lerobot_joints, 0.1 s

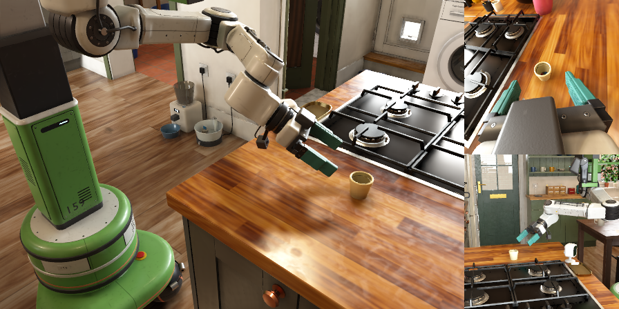R joints -92 78 97 127 -23 -66 -71, 796 251 90, 77 36 -53, 42 -91 -1, 94. Torso joints 451. Camera 1135 -407 572, -58 60 -55, 73 68 -3
{"j1.pos": -92.0, "j2.pos": 77.7, "j3.pos": 96.5, "j4.pos": 126.6, "j5.pos": -22.9, "j6.pos": -66.4, "j7.pos": -70.8, "grip.pos": 100, "t1.pos": 450.9}

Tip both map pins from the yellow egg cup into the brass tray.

{"j1.pos": -91.0, "j2.pos": 77.0, "j3.pos": 96.9, "j4.pos": 124.4, "j5.pos": -22.3, "j6.pos": -65.3, "j7.pos": -70.4, "grip.pos": 81, "t1.pos": 450.9}
